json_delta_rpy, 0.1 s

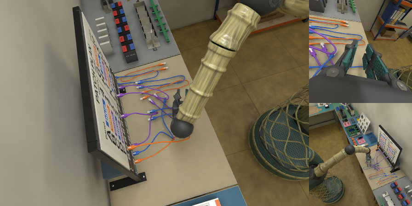R 745 -371 914, -44 -75 -49, -86 51 0, 25. Base. Camera 981 39 1757, -11 -46 -88, -89 43 -12

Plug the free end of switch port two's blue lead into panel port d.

{"arm": {"position": {"x": 0.5, "y": 0.3, "z": -0.5}, "rotation": {"roll": 0.1, "pitch": -0.1, "yaw": -0.3}}}
